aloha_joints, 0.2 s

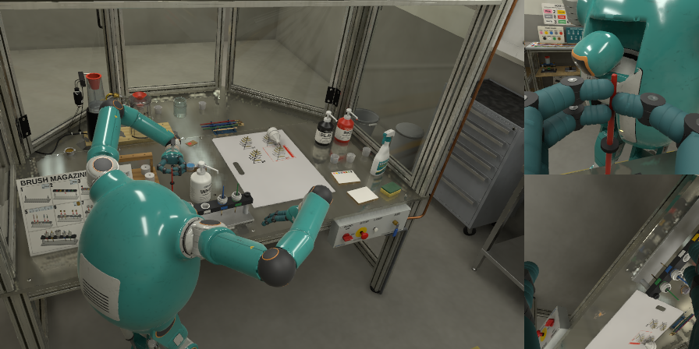R joints 74 132 -58 121 143 -83 -90, 244 -380 343, 4 41 -91, -20 90 39, 126, tips 0 -75 146, 12 74 147, -12 74 147. L joints 103 68 -121 98 11 97 141, 285 162 302, -73 -68 2, -68 73 0, 0, tips 0 9 129, 12 -7 131, -12 -7 130. Torso joints 487. Base. Camera -732 -820 1334, 71 40 -58, 56 -82 11
[1.794, 1.193, -2.119, 1.708, 0.199, 1.685, 2.464, 0.00, 0.000, 0.009, 0.129, 0.012, -0.007, 0.131, -0.012, -0.007, 0.130, 1.287, 2.298, -1.017, 2.114, 2.501, -1.451, -1.567, 1.00, 0.000, -0.075, 0.146, 0.012, 0.074, 0.147, -0.012, 0.074, 0.147, 0.487, 0.000, 0.000, 0.000]

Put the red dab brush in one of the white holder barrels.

[1.771, 1.182, -2.119, 1.760, 0.196, 1.628, 2.441, 0.00, 0.000, 0.004, 0.126, 0.012, -0.003, 0.129, -0.012, -0.004, 0.129, 1.287, 2.296, -1.016, 2.113, 2.500, -1.451, -1.565, 1.00, 0.000, -0.075, 0.146, 0.012, 0.074, 0.147, -0.012, 0.074, 0.147, 0.487, 0.000, 0.000, 0.000]
